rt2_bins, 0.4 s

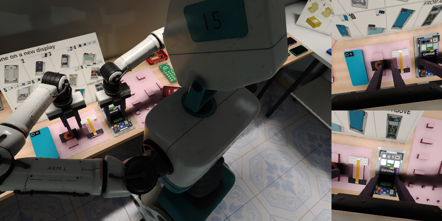R 386 81 851, 1 1 -100, -21 -98 -1, 56. L 429 250 880, 0 0 -100, -21 -98 0, 30. Base. Camera -91 364 1665, 35 -47 -81, -69 -71 12

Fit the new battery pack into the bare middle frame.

0 128 128 127 127 130 128 113 128 128 128 128 128 128 219 128 128 128
